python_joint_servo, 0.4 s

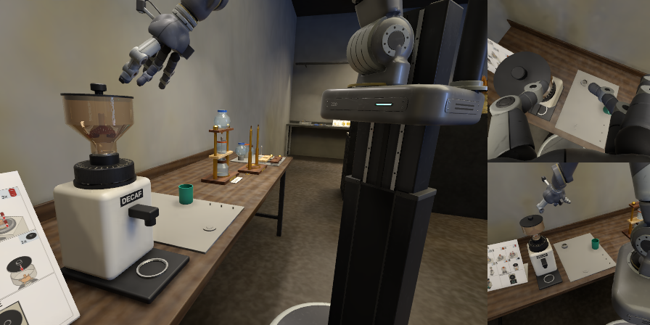R joints 26 13 -6 123 10 3 78, 579 -327 458, 56 -36 -75, -52 -85 3, 75, tips 0 -50 176, 30 125 157, 0 48 178, -30 124 157. Torso joints 914. Base. Camera 712 381 388, -54 -81 -21, -84 55 3
arm.servo_j([0.456, 0.234, -0.109, 2.141, 0.174, 0.046, 1.362])
arm.gripper.move(0.075)
arm.move_thumb(0.000, -0.050, 0.176)
arm.move_index(0.030, 0.125, 0.157)
arm.move_middle(0.000, 0.048, 0.178)
arm.move_ring(-0.030, 0.124, 0.157)
torso.move(0.914)
base.move(0.000, 0.000, 0.000)

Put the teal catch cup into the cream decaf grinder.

arm.servo_j([0.801, 0.286, 0.156, 2.201, 0.174, -0.092, 1.348])
arm.gripper.move(0.076)
arm.move_thumb(0.000, -0.051, 0.175)
arm.move_middle(0.000, 0.048, 0.177)
arm.move_ring(-0.030, 0.125, 0.156)
